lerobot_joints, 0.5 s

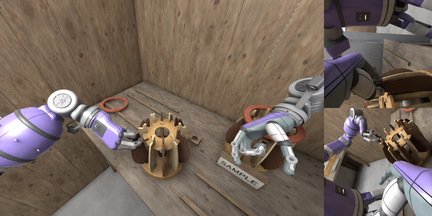R joints -21 108 23 110 158 -80 -7, 265 -225 291, -88 38 -28, 47 75 -47, 47, tips 14 4 123, 15 89 123, 6 43 74, -10 40 66. L joints 60 49 -40 109 120 -77 -124, 394 70 217, 31 -71 -63, 88 46 -9, 1, tips 15 -39 125, 24 -55 126, 6 -56 125, -10 -43 56. Torso joints 478. Base. Camera 148 -4 558, 77 -4 -64, -5 -100 0
{"right_j1.pos": -21.4, "right_j2.pos": 108.1, "right_j3.pos": 23.2, "right_j4.pos": 109.8, "right_j5.pos": 158.2, "right_j6.pos": -79.6, "right_j7.pos": -6.8, "right_grip.pos": 49, "right_thumb_x.pos": 14.4, "right_thumb_y.pos": 4.2, "right_thumb_z.pos": 123.2, "right_index_x.pos": 15.1, "right_index_y.pos": 88.9, "right_index_z.pos": 123.4, "right_middle_x.pos": 6.2, "right_middle_y.pos": 43.4, "right_middle_z.pos": 74.1, "right_ring_x.pos": -9.8, "right_ring_y.pos": 40.4, "right_ring_z.pos": 65.7, "left_j1.pos": 60.1, "left_j2.pos": 49.4, "left_j3.pos": -40.0, "left_j4.pos": 109.0, "left_j5.pos": 120.5, "left_j6.pos": -77.2, "left_j7.pos": -124.2, "left_grip.pos": 1, "left_thumb_x.pos": 15.1, "left_thumb_y.pos": -39.1, "left_thumb_z.pos": 124.8, "left_index_x.pos": 24.2, "left_index_y.pos": -54.6, "left_index_z.pos": 126.0, "left_middle_x.pos": 6.2, "left_middle_y.pos": -55.7, "left_middle_z.pos": 125.3, "left_ring_x.pos": -9.9, "left_ring_y.pos": -43.0, "left_ring_z.pos": 55.8, "t1.pos": 477.8, "forward.pos": 0.0, "left.pos": 0.0, "turn_left.pos": 0.0}

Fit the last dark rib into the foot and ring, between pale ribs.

{"right_j1.pos": -21.3, "right_j2.pos": 108.1, "right_j3.pos": 23.1, "right_j4.pos": 109.9, "right_j5.pos": 158.2, "right_j6.pos": -79.6, "right_j7.pos": -6.7, "right_grip.pos": 49, "right_thumb_x.pos": 14.4, "right_thumb_y.pos": 4.2, "right_thumb_z.pos": 122.3, "right_index_x.pos": 15.0, "right_index_y.pos": 88.3, "right_index_z.pos": 123.2, "right_middle_x.pos": 6.2, "right_middle_y.pos": 43.4, "right_middle_z.pos": 74.1, "right_ring_x.pos": -9.8, "right_ring_y.pos": 40.4, "right_ring_z.pos": 65.4, "left_j1.pos": 67.8, "left_j2.pos": 44.7, "left_j3.pos": -46.1, "left_j4.pos": 104.4, "left_j5.pos": 118.3, "left_j6.pos": -80.9, "left_j7.pos": -118.5, "left_grip.pos": 0, "left_thumb_x.pos": 16.3, "left_thumb_y.pos": -55.4, "left_thumb_z.pos": 119.0, "left_index_x.pos": 22.0, "left_index_y.pos": -46.5, "left_index_z.pos": 123.2, "left_middle_x.pos": 6.0, "left_middle_y.pos": -49.3, "left_middle_z.pos": 122.3, "left_ring_x.pos": -9.9, "left_ring_y.pos": -42.7, "left_ring_z.pos": 56.1, "t1.pos": 477.8, "forward.pos": 0.1, "left.pos": 0.1, "turn_left.pos": 0.0}
